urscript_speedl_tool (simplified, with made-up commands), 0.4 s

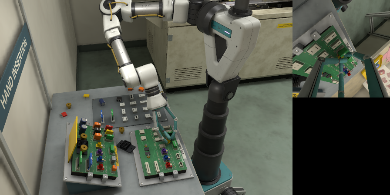R 85 849 805, 30 86 -42, 49 -52 -70, 22, tips 0 17 188, 15 8 199, -15 9 199. Base. Camera 892, 0 61 79, 100 1 0

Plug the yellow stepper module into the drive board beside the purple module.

speedl(in_tool([-0.001, -0.001, 0.007, 0.00, 0.00, 0.00]), a=5)
rq_move(223)
set_thumb([0.000, 0.000, 0.000])
set_index([0.000, 0.000, 0.000])
set_middle([0.000, 0.000, 0.000])
set_base([0.000, 0.000, 0.000])
